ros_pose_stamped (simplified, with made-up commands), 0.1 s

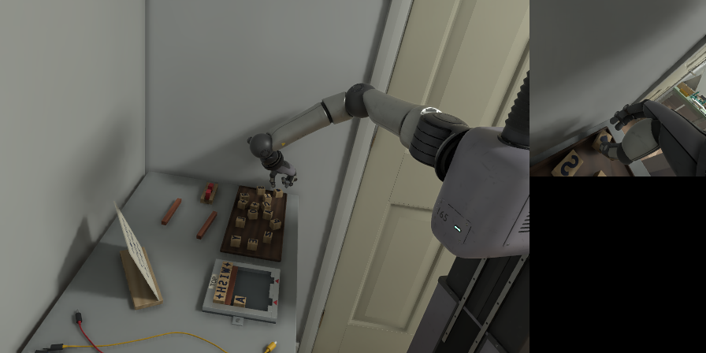R 238 -564 850, -3 -24 -97, -100 -7 5, 29, tips 12 18 104, 20 60 105, 5 60 105, -8 34 55. Base. Camera 681 500 1495, -30 -82 -48, -95 27 14
pose: {position: {x: 0.2380, y: -0.5644, z: 0.8497}, orientation: {x: 0.729, y: -0.673, z: 0.073, w: 0.100}}
gripper: {position: 0.0291}
thumb: {thumb_x: 0.0124, thumb_y: 0.0183, thumb_z: 0.1041}
index: {index_x: 0.0203, index_y: 0.0599, index_z: 0.1054}
middle: {middle_x: 0.0052, middle_y: 0.0599, middle_z: 0.1054}
ring: {ring_x: -0.0083, ring_y: 0.0336, ring_z: 0.0553}
base: {forward: 0.0000, left: 0.0000, turn_left: 0.000}

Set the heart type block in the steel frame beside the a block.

pose: {position: {x: 0.2387, y: -0.5642, z: 0.8478}, orientation: {x: 0.733, y: -0.668, z: 0.074, w: 0.099}}
gripper: {position: 0.0289}
thumb: {thumb_x: 0.0125, thumb_y: 0.0181, thumb_z: 0.1041}
index: {index_x: 0.0203, index_y: 0.0600, index_z: 0.1054}
middle: {middle_x: 0.0052, middle_y: 0.0600, middle_z: 0.1054}
ring: {ring_x: -0.0083, ring_y: 0.0338, ring_z: 0.0552}
